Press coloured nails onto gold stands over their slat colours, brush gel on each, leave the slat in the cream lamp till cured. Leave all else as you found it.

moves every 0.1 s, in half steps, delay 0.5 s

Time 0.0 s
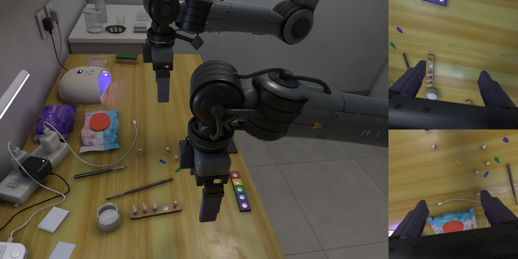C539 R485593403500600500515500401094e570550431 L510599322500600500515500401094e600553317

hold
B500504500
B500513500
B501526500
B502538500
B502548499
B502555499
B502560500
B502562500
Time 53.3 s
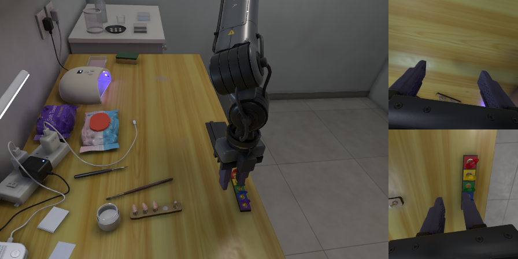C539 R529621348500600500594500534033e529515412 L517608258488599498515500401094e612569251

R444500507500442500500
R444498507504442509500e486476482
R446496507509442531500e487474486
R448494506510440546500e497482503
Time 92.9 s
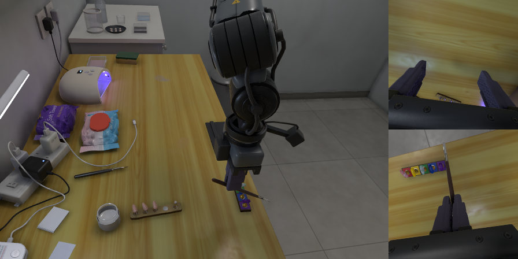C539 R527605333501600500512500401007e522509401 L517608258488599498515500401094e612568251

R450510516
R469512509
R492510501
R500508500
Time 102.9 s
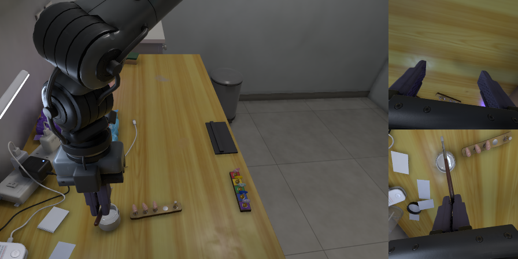C539 R465603315502599489599500514007e516498364 L517607258488599498515500401094e612569251

R499468498450500492500
R499466503444500492500
R500472500449500494500
R502482495461500496500
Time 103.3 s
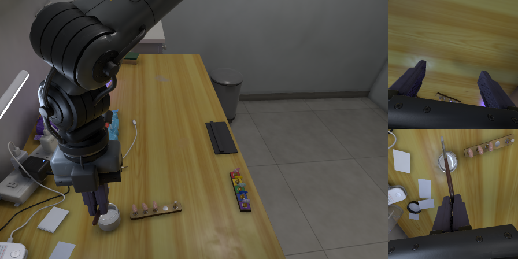C539 R465603314502599488599500515007e516498362 L517607258488599498515500401094e612569251

R503506497479500496500
R499528503
R499538507497500499500
R499540512
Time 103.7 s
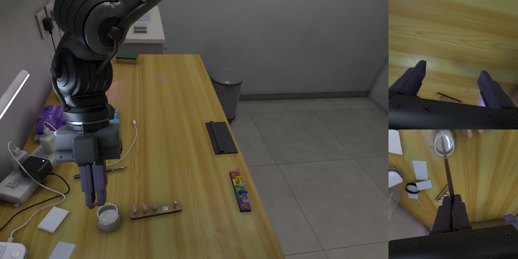C539 R464597314507590458599500515007e516499383 L516607259488599498515500401094e612569251

R498532514
R499522512
hold
R500500500
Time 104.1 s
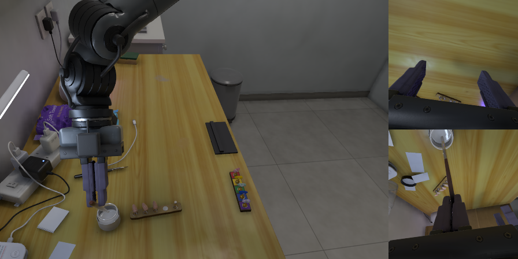C539 R465599314509581442599500515007e518504389 L517607258488599498515500401094e612569251

R500484491e496482502
R502468484
R501454487
R505450491502502499500
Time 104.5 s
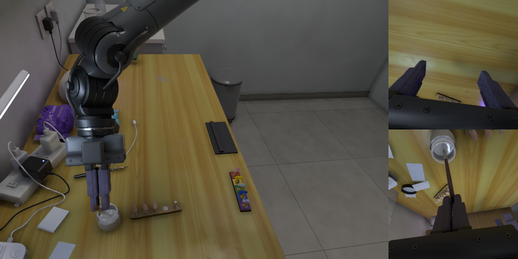C539 R464605317509580441599500515007e518509387 L517608258488599498515500401094e612569251

R519464498506514499500
R537486503511530500500
R555500511513540501500
R568506516515546500500
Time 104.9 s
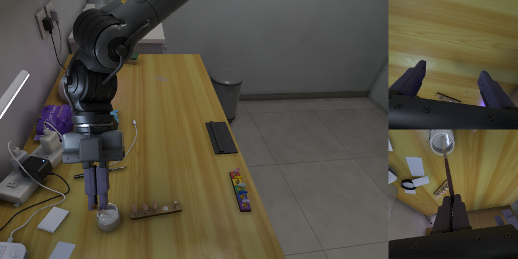C539 R464600314509581441599500515007e518506388 L517607258488599498515500401094e612568251

R570508519516550497500
R567510523517550494500e515502533
R565512528516550493500e509500520
R565512532516550493500
